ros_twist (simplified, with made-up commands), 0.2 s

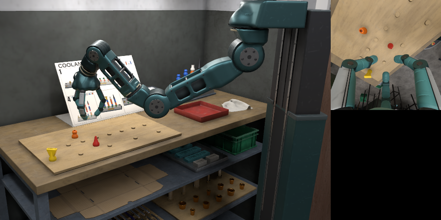R 619 -118 145, 0 0 -100, -72 70 0, 46, tips 0 -31 152, 27 15 152, -27 16 152. Base. Camera 508 1100 548, -14 -94 -31, -99 14 2

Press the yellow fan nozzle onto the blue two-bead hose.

twist: {linear: {x: 0.001, y: 0.002, z: 0.000}, angular: {x: 0.00, y: 0.00, z: 0.00}}
gripper: {position: 0.046}
thumb: {thumb_x: 0.000, thumb_y: 0.000, thumb_z: 0.000}
index: {index_x: 0.000, index_y: 0.000, index_z: 0.000}
middle: {middle_x: 0.000, middle_y: 0.000, middle_z: 0.000}
cmd_vel: {linear: {x: 0.139, y: 0.002}, angular: {z: 0.14}}
